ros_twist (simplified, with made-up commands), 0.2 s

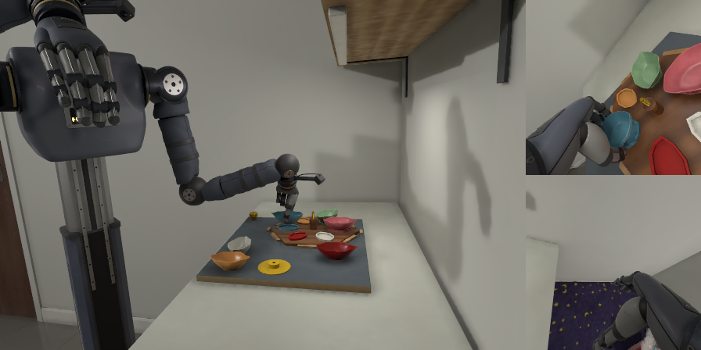R 579 -98 1257, 0 -1 -100, 100 -1 0, 96, tips 15 -12 123, 21 106 124, 4 106 125, -13 107 122, -28 104 102. L 264 539 892, -16 -12 -98, 59 -81 0, 32, tips 15 -14 124, 15 -77 125, 6 -45 63, -10 -43 56, -22 -42 51. Base. Camera 1072 -217 1250, -76 62 -19, 64 77 -6

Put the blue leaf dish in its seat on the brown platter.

right_twist: {linear: {x: 0.000, y: 0.000, z: 0.000}, angular: {x: 0.00, y: 0.00, z: 0.00}}
right_gripper: {position: 0.096}
right_thumb: {thumb_x: 0.000, thumb_y: 0.000, thumb_z: 0.000}
right_index: {index_x: 0.000, index_y: 0.000, index_z: 0.000}
right_middle: {middle_x: 0.000, middle_y: 0.000, middle_z: 0.000}
right_ring: {ring_x: 0.000, ring_y: 0.000, ring_z: 0.000}
right_little: {little_x: 0.000, little_y: 0.000, little_z: 0.000}
left_twist: {linear: {x: -0.005, y: 0.002, z: -0.052}, angular: {x: 0.00, y: 0.00, z: 0.00}}
left_gripper: {position: 0.017}
left_thumb: {thumb_x: 0.000, thumb_y: 0.000, thumb_z: 0.000}
left_index: {index_x: 0.000, index_y: 0.000, index_z: 0.000}
left_middle: {middle_x: 0.000, middle_y: 0.000, middle_z: 0.000}
left_ring: {ring_x: 0.000, ring_y: 0.000, ring_z: 0.000}
left_little: {little_x: 0.000, little_y: 0.000, little_z: 0.000}
cmd_vel: {linear: {x: 0.000, y: 0.000}, angular: {z: 0.00}}
